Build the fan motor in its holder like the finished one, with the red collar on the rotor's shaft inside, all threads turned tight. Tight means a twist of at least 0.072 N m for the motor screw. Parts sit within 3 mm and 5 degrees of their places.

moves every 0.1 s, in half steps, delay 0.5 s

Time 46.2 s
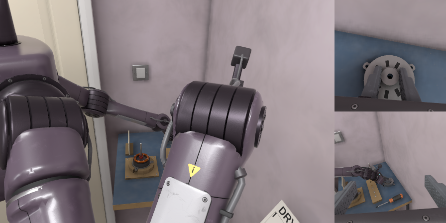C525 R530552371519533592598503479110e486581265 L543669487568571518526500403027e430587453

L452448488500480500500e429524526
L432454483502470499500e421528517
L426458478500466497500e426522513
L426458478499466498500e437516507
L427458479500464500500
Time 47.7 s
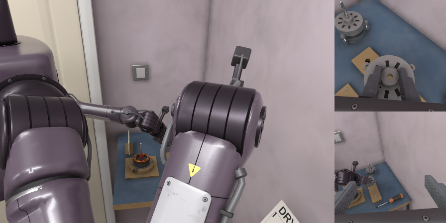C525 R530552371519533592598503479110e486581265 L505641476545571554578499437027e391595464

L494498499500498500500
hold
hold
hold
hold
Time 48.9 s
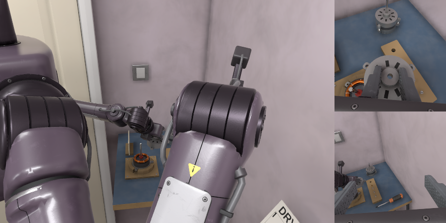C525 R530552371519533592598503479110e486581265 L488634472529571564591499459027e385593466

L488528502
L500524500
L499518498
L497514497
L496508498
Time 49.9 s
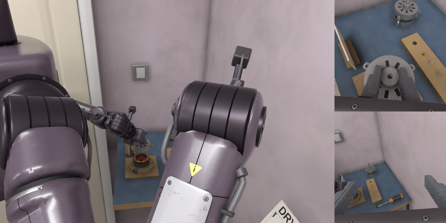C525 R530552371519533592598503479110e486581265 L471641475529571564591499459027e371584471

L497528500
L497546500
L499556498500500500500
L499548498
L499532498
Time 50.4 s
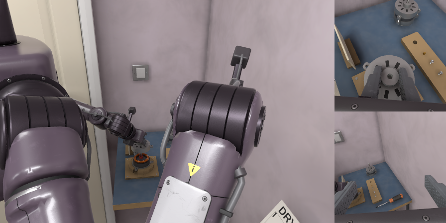C525 R530552371519533592598503479110e486581265 L471642475529571564591499459027e371584471

L496520498e506510495
L496514498
L496508498
hold
hold
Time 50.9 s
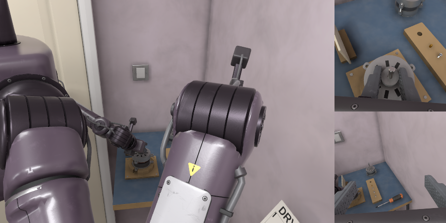C525 R530552371519533592598503479110e486581265 L471655475529571564591500459027e377582473

hold
L497500500500500500515
hold
hold
hold
hold
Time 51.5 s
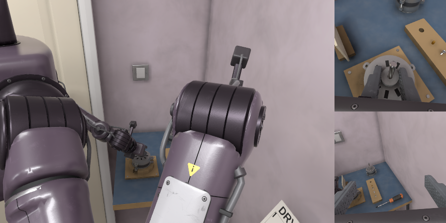C525 R530552371519533592598503479110e486581265 L471658475529571564591499459027e378583473

hold
L497496497
L494488489
L491478482500500500482
L492466465497502503500
L501458453494504505500
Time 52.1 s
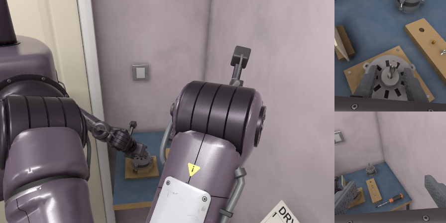C525 R530552371519533592598503479110e486581265 L471658475529571564591500459042e378583473

L523468458491506508500
L541486475485508510500
L548498487483510511500
L549508507483512514500
L550516524478514515500
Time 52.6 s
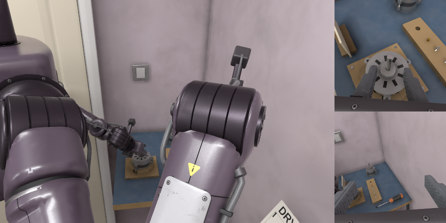C525 R530552371519533592598503479110e486581265 L470652469529573562591500458042e377583473

L547522529475514517500
L548522531475514517500
L549522532475514517500
L549522530475514517500
L549520530475514517500
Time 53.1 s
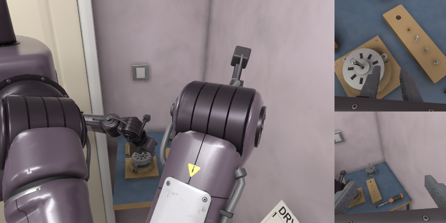C525 R530552371519533592598503479110e486581264 L482651465525585547586504449025e378603454

L549520530475514517500
L548520528477514516500
L546520525477514516500e595440532
L532528518483510511500e573442531
L516536510489506506500e547454529
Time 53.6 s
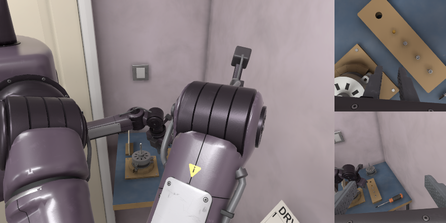C525 R530552371519533592598503479110e486581265 L497658473513597522577504436024e401612433

L502536506e526472520
L495528504e513486510
L494514502e507492505
Le505496503
L497500500500500500500
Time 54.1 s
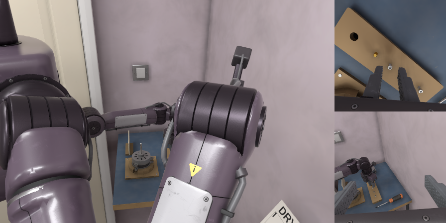C525 R530552371519533592598503479110e486581265 L509665479500600501568501427024e428599438

hold
hold
hold
L497496500500500500482
hold
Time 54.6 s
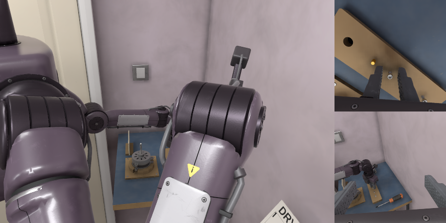C525 R530552371519533592598503479110e486581265 L510670480500600500568500427024e431596440

hold
hold
hold
hold
L494498499500500500497
L494492499
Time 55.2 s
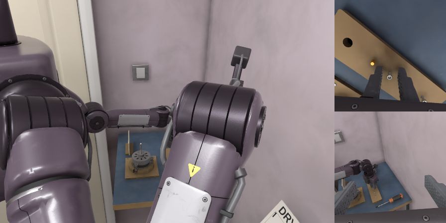C525 R530552371519533592598503479110e486581265 L510670480499600500568500427019e431596441

L496484501
L497474500
L496464498
L490458498500504500500
L482458497500512500500
L467466493499522498500
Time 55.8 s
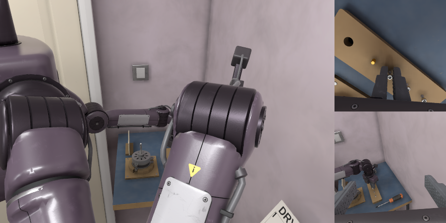C525 R530552371519533592598503479110e486581265 L510669480499600500568501427008e431596440

L451476490499530498500
L444482491500532500500
L446484490498534501500
L446484490498534501500
L447484491500534500500
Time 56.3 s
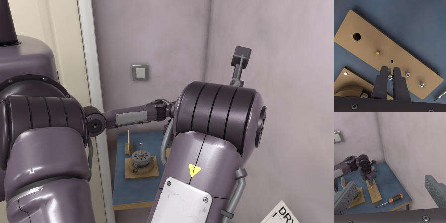C525 R530552371519533592598503479110e486581265 L507659479500600500563501422008e429599438

L450484492500532500500
L453486492498528501500
L464490493498520501500
L478492498500514500500
L487496500
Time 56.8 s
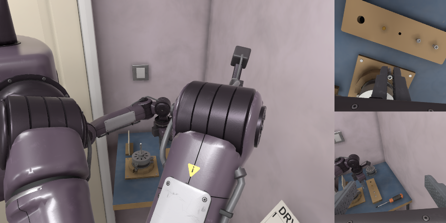C525 R530552371519533592598503479110e486581265 L493655477500600500535500406008e421606430

hold
hold
hold
hold
L499508498
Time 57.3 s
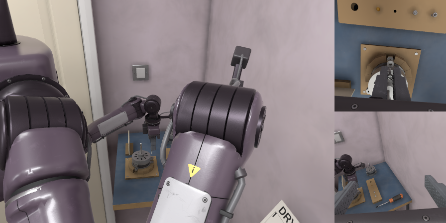C525 R530552371519533592598503479110e486581265 L484652475500600500515500401008e419609422

L502518499e503496513
L500520500497500500500
L498516501
L497514500
L496512498
L496508498
hold
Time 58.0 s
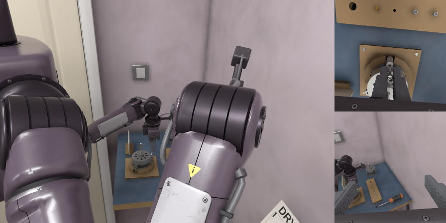C525 R530552371519533592598503479110e486581265 L484654475500600500515500401008e419609423

hold
hold
hold
hold
L497498503
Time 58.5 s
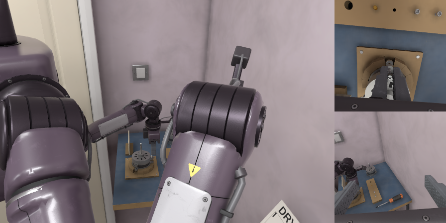C525 R530552371519533592598503479110e486581265 L484658475500600499515499401008e418609425

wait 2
L497498500
hold
L497500500
L497508500
L496516501
L496518501e496496521
L497516500e498496520
L497512500502500499500e498498517
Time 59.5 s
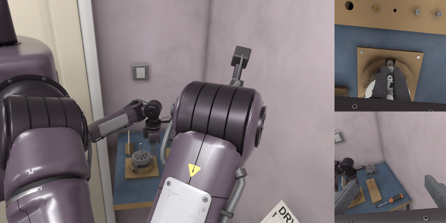C525 R530552371519533592598503479110e486581265 L484658475500600499515499401008e418609425

L497508500e498498514
L498502501
hold
hold
hold
